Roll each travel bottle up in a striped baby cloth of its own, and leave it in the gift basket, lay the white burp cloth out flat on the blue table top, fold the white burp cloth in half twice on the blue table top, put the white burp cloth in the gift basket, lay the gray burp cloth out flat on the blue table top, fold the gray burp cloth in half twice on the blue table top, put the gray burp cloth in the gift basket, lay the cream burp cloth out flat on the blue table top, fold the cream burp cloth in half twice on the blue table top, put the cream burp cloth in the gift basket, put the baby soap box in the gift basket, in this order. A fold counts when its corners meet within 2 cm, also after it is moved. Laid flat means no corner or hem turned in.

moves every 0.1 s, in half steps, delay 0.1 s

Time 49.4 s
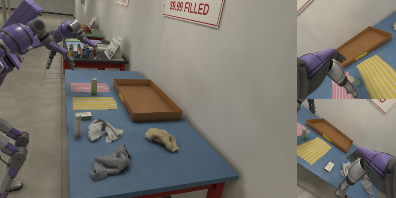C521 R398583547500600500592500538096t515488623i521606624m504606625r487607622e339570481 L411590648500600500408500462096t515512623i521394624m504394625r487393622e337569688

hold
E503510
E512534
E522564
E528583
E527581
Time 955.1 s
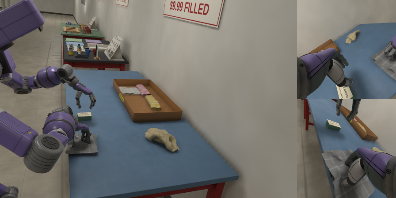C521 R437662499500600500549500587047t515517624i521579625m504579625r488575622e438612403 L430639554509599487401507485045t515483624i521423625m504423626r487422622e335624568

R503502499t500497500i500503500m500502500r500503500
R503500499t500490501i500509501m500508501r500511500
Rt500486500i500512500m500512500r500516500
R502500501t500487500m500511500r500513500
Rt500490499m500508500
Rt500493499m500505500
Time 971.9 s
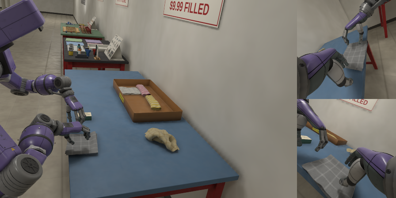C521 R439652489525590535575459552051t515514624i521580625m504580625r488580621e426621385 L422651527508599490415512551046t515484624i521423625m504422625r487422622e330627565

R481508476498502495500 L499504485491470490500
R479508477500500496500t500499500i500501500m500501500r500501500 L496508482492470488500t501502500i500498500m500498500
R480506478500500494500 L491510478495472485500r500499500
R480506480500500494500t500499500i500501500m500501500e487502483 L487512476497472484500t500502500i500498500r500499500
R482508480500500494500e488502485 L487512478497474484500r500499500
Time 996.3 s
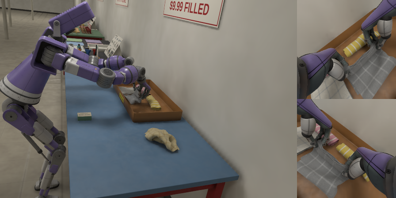C521 R508652650478597502581517556001t516537625i522555626m504553626r487548621e453601576 L496653683484597484402482489001t516460623i522444625m504443625r487449622e406613694

R517530506 L517528506
R513522505t501516494i499491496m500494497 L513522505
R508516503t500511497i499494498m500495498 L509516503
R504508501t500509497i499495498m500496498
hold
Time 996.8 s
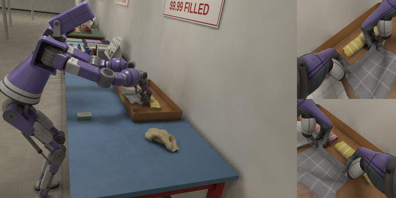C521 R511658651478598502581517556002t516537625i521555626m504553626r487548621e452602581 L499658684484598484402483489001t516460623i522444625m504443625r487449622e408611691

Rt500510497i499494498
hold
L500502500
hold
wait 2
R498492499 L496492499
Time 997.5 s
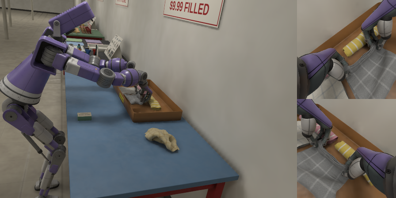C521 R511658651478598502581517556002t516537625i521555626m504553626r487548621e452602581 L499658684485598484402483489001t516460623i522444625m504443625r487449622e408612691

R494484498 L492484497
R489472496 L488472498
R485464494 L486464497
R482456491501500498500 L481456493501500498500
R477452492t500511497 L477452492
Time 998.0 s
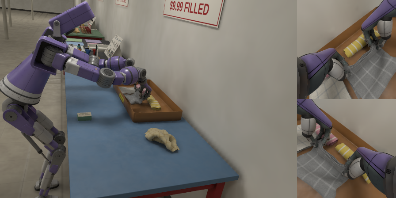C521 R508650650479598502582516556002t516537625i521555626m504553626r487548621e453600575 L496650683485598485402484489001t516460623i522444625m504443625r487449622e406613695

R476448491501500498500e509480465 L476450491501500498500
R474448490503500499500i500493498 L474448490
R474450490503500499500t500512496i500492497m500495498 L472450490501500498500e487496523
R472450490t500510497i500493498 L472448490
R470450489501500498500 L470450489499500497500
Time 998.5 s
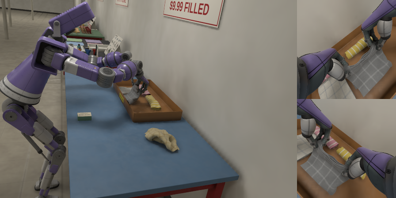C521 R501637648481598504582514556002t516537625i522555626m504553626r487548621e454596566 L489637680488598485402486489001t516460623i522444625m504443625r487449622e402612700

R470452489501500496500 L470454489499502497500
R470450489503500497500 L470452489500502496500
R472454490503500499500 L472452490501500496500
R474452490501500496500 L472452490501500496500
R474450490501500496500 L474450490500500496500
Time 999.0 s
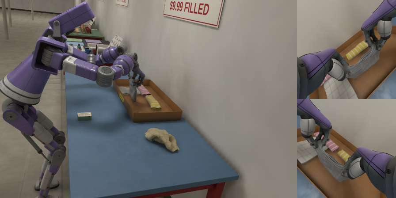C521 R493624645484599506583510556002t516537625i522555626m503553626r487548621e455592559 L481624677492599486401490489001t516460623i522444625m504443625r487449622e400612704

R476448489503500497500 L476448491500500496500
R476448491503500497500e501476481 L476448491500500496500
R472450490504500495500 L472450490500500496500
R466456488504498495500 L468456488500500494500
R459472483504500495500 L459472485502500494500
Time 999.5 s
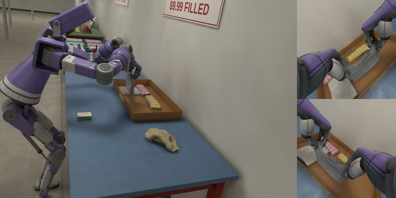C521 R485611642489599510583504556002t516537625i522555626m503553626r487548621e455588554 L473610674498599486401496489001t516460623i522444625m504443625r487449622e399609706

R451486482504500495500 L449488481502500494500
R447500481 L447498481500500496500e472508524
R447504481501500498500 L447502481e469496533
R453512483 L453514483e470494534
R461524485499500502500 L461524485e470498529
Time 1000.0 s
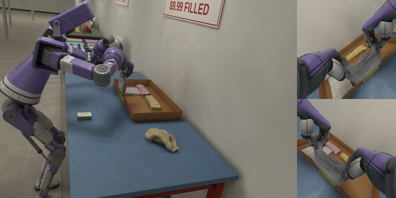C521 R473611637492599511583500556002t516537625i522555626m503553626r487548621e452589546 L461611670501599486401499489001t516460623i522444625m504443625r487449622e392610713

R476534491498498506500 L478532490500502504500e479504516
R491536497496500505500 L491536497500502506500
R498534499496500505500 L498534499497500508500
R500524500496500505500 L500526500498500506500
R500512500 L500512500
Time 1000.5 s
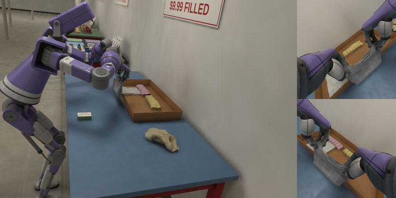C521 R469619636488599509583505556002t516537625i522555626m503553626r487548621e451592545 L457619668497599485401495489001t516460623i522444625m504443625r487449622e388613715

hold
hold
hold
hold
hold
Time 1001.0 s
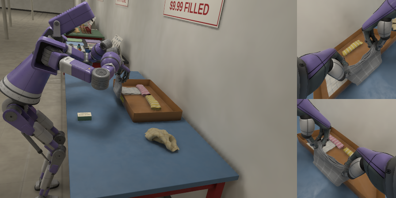C521 R469620636488599508583506556002t516537625i522555626m503553626r487548621e451592545 L457619668496599486401495489001t516460623i522444625m504443625r487449622e388613715

hold
hold
hold
hold
hold
